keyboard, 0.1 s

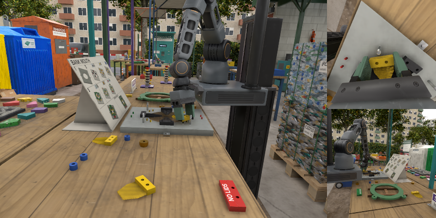R 96 248 828, 16 97 -19, -72 -1 -70, 55. Base. Camera 302, 1 26 97, 100 -3 0

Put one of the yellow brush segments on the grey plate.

> f3 x9
